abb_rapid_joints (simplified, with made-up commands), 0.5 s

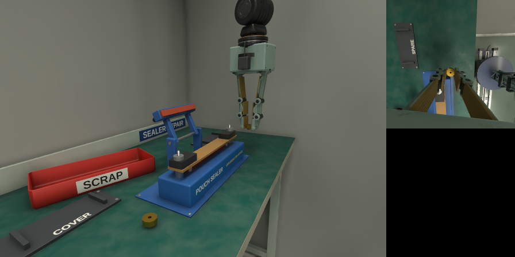R joints 24 38 123 0 19 -104, 606 -256 114, 0 0 -100, -99 17 0, 24. Torso joints 166. Camera 404 424 257, 52 -82 -23, -85 -53 -3
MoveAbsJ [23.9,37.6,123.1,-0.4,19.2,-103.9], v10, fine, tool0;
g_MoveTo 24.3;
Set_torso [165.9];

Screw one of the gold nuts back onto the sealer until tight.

MoveAbsJ [17.3,34.9,120.1,-0.1,24.9,-115.3], v200, fine, tool0;
g_MoveTo 0.0;
